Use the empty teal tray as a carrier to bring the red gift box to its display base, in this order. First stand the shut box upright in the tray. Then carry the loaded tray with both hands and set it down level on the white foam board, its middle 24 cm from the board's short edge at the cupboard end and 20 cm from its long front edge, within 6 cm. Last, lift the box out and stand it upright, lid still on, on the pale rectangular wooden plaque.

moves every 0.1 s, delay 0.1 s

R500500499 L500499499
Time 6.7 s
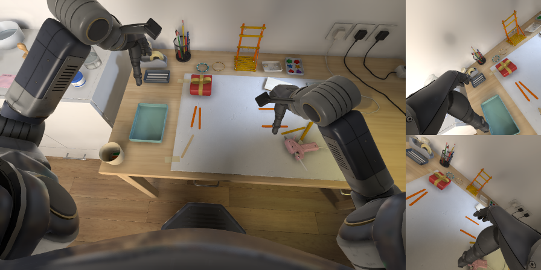C563 R552618327500600500507500600096t515488623i521606624m504606625r487607622l472604602e598612259 L456597354500600500493500400096t515512623i521394624m504394625r487393622l472396602e397588295

hold
Li501500500r500511501l500502501
R500499499 Li502500500m501500500r500542494l502524507
Li502500500m502500500r502563467l506554496
Lr503550448l507561468
Ll505538455
Ll501511465
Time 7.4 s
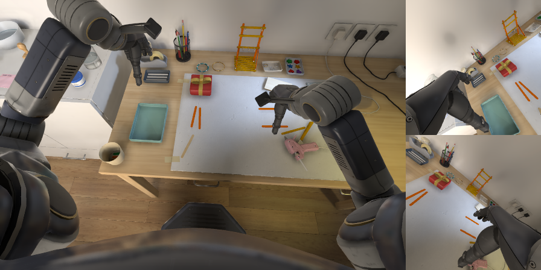C563 R552618327500600500507500600096t515488623i521606624m504606625r487607622l472604602e598612259 L456597354500600500493500400096t515512623i523394624m506394625r490460580l478459586e397588295

Ll500500486
Lr500499495l501500495
Rt505503501i501504499m500501500 Ll501499497
Rt529521502i504514494m500511498r499504499 Lr500500498l501500499
Rt553554491i508528483m501529491r497517493l495505497 Lr500500499l500499499
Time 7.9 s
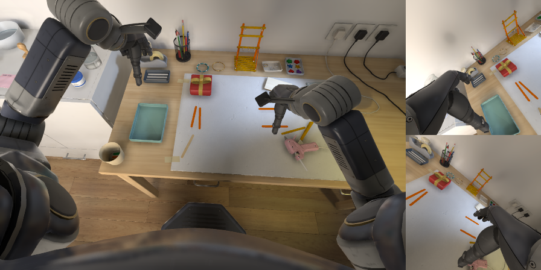C563 R552618327500600500507500600096t519490624i522607624m504607625r487607622l472604602e598612259 L456597354500600500493500400096t515512623i523394624m506394625r490460567l479462561e397588295

Rt549582470i511534474m501538483r493526487l488512491
Rt526573464i509523480m502534478r492530480l486517484
Rt501546474m501521482r494520484l486514484
Rt494521487i502507492m501511489r496514485l490508489
Rt495510494l494503494
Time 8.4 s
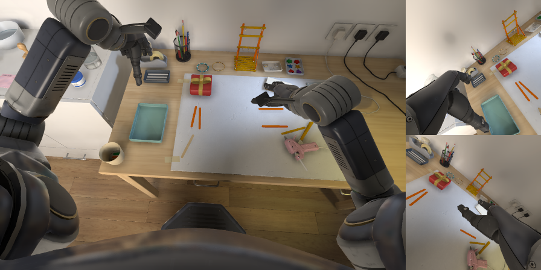C563 R552618327500600500507500600052t573581590i534641600m506654601r478642600l455622586e598612259 L456597354500600500493500400096t515512623i523394624m506394625r490460566l479461560e397588295

Rt497505497 Lt500499500i501502501m500501500
R500502502500498500500 L500503499500503500500t500491501i501512501m500509500
R499505506499494499500 L500509498500507500500t500488501i500514501m500512500
R498507510498491499500l499502497 L501514498500511500500t500486501i500511500m500512500
R497508512498489499500 L501516499501513500500t500489500i500510499m500512500
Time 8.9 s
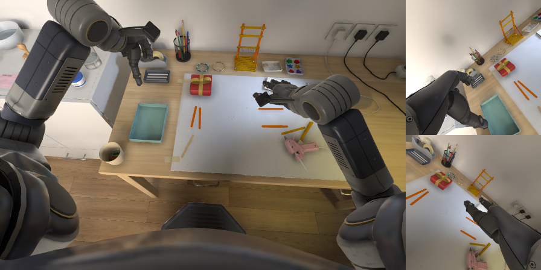C563 R551620329501600498501502600048t569588586i534645595m506656599r477648594l452622585e599611259 L456599354500600500486500401082t515502624i524408626m506404625r490460566l479461560e396591292

R497510514498488498500 L501518499501515500500t500491500i500511500m500512500
R498511516498487498500 L500520498500517500500t500489500i500512500m500512500
R497512516497486498500 L501521498500518500500t500488500i500512500m500512500
R497512516497486498500 L501522498500518500500t500489500i500512500m500512500
R497512517498486498500 L500522498500518500500t500490500i500511500m500512500e498509487
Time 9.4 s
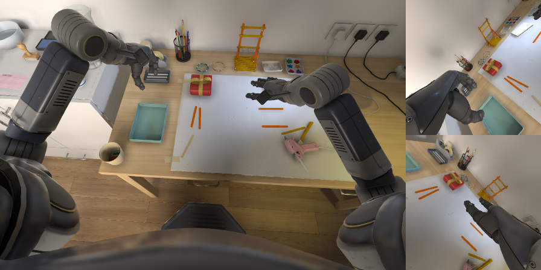C563 R550626338505600494477508597048t569588586i534645595m506656599r477648594l451622584e600608264 L457610354500600500456500410046t515485624i524425625m506423625r490460566l479461560e395598284

R497512517498485499500 L501522498500518500500t500491500i500505500m500505500e498507489
R497512517497485499500 L501522499500518500500t500496500i500503500m500505500e500507491
R497512517497486498500 L501522499500518499500t500497500e502507493
R496512517498486498500 L501522498500518500500t500498499i500502499m500502499e502506495
R497512517498486498500 L501522498501518500500t501489497i499506498m500505498r500500498l500500498e502504497
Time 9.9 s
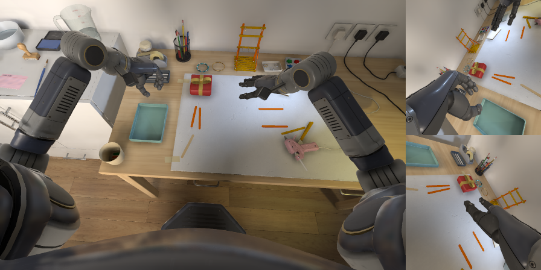C563 R548633347511599490451514586048t569588586i534645595m506656599r477648594l451622584e600603273 L457623354500600500428500430027t515475625i524433625m506433625r490460566l479461560e395602279

R497512516498486498500 L501522498501518500500t500497500i500502500m500502500r500500499l500500499
R497512516498486498500 L500522498500518500500t500492498i500503499m500504499r500500498l500499498
R497512516497485498500 L501522498500518500500t501488497i499505499m500506498r500500497l501500497
R496512517497485499500 L501522499500518500500t499504501i500497501m501498501r500500501l500500501
R496512517498486499500 L501522499500518500500
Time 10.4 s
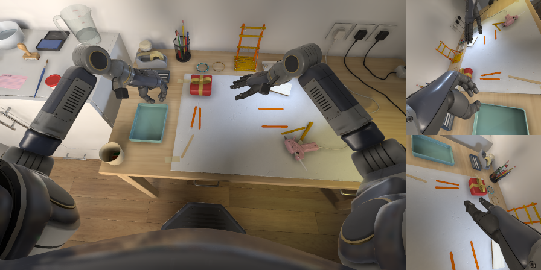C563 R547640357518598488430521568048t569588586i534645595m506656599r477648594l451622584e597598283 L458636353500600500409500458008t516462621i523440624m506439623r490460563l479461557e397604280

R497512516498486498500 L501522498500518500500m500495502l500500502
R497512516497486498500 L501522498501518500500l500500501
R497512516497485498500 L501521498501518500500
R497514515498486498500 L501523498500518500500
R497518514498487498500 L501527499500517501500e508497514
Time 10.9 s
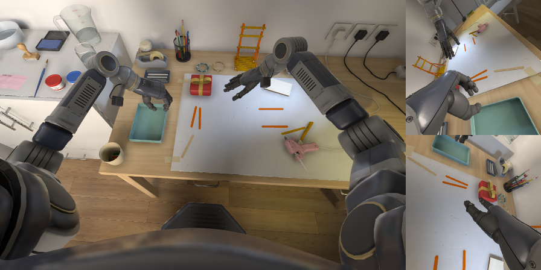C563 R545647367524596488415527546048t569588586i534645595m506656599r477648594l451622584e588593295 L458648353501600500400501491024t514473624i524434625m506434625r490460566l479461560e401604285

R498521511499490499500 L501528499500512501500e508499510
R499523505500495499500 L500526499500506500500e508503505
R500518500 L500518498
L500507498
L501500499501500500500
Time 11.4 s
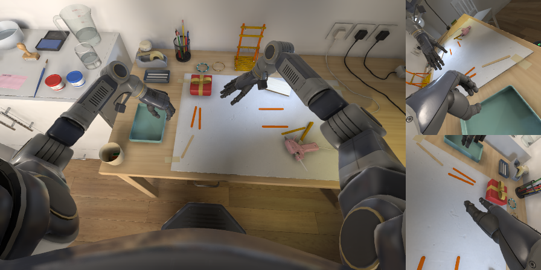C563 R545658371528596489411530535048t569588586i534645595m506656599r477648594l451622584e582593298 L458661352500600500400500507024t514473624i524434625m506434625r490460566l479461560e404605287

L501499499
hold
hold
hold
R500499498 L500498498
hold
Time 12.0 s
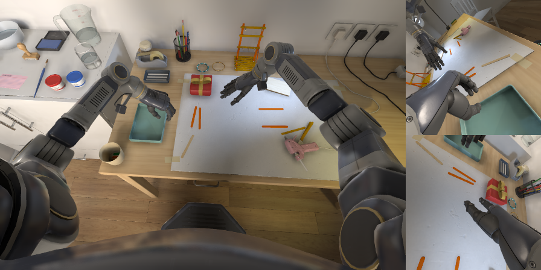C563 R545657371527596490411529535048t569588586i534645595m506656599r477648594l451622584e582593298 L458661352500600500400500507024t514473624i524434625m506434625r490460566l479461560e404605287

hold
hold
L499510500
L498520500t501495500i500504500m500504500
L499524499i500505500m500505500
L500521499t500495500i500506500m500505500
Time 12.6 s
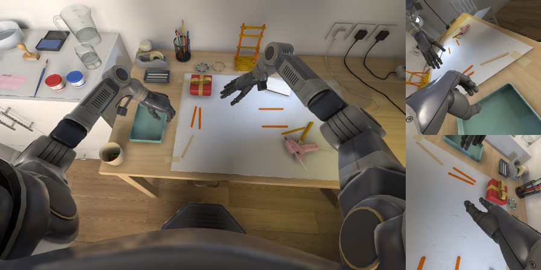C563 R545657371528596490411529535048t569588586i534645595m506656599r477648594l451622584e582593298 L458666352500600500400500507020t515471624i524436626m506436626r490460566l479461560e406607286

L500513499500500501500t500496500i500506500m500505500
Lt500496500i500506500m500505500
L500499499500500500500t500496500i500506500m500505500
Lt500496500i500506500m500505500
Lt500496500i500506500m500505500
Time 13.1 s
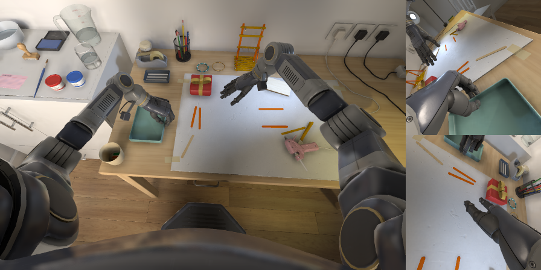C563 R545657371528596490411529535048t569588586i534645595m506656599r477648594l451622584e582593298 L458671352500600500400500507005t515464624i524445626m506444626r490460566l479461560e408608287

Lt500496500m500505499
Lt500497499i499504499m500502499
L500500499500499500500t501489496i498506497m500504497r500500498l500500498
L500500502500495500500t502481492i497510495m499508495r500500497l501500497
L500499505500490500500t503479491i497510495m499508495
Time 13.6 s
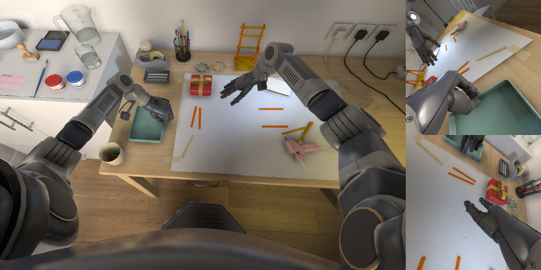C563 R545657371528596490411529535048t569588586i534645595m506656599r477648594l451622584e582593298 L458671353500600500400500505000t515462624i524449626m506448625r490460565l478461558e408608286

L500499507500486500500i497511496m499509496r500500497l501499497e498501496
L500499508500483500500t503480492r500500497
L499499509501482500500i498512495l500500498
L498499509501482500500m500509495r500500497l500500498
L497499509500482500500
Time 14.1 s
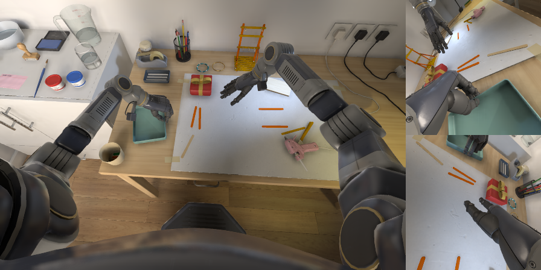C563 R545657371528596490411529535048t569588586i534645595m506656599r477648594l451622584e582593298 L457671357500600500403500476000t515461624i524449626m505448625r490460561l479460555e407610282

L496499509500482500500i497510496r500499497l500499498
L496499509501481501500
L495499508500481501500e498503494
L494499507500482500500r499499499l500499499e498502495
L494499507500482500500
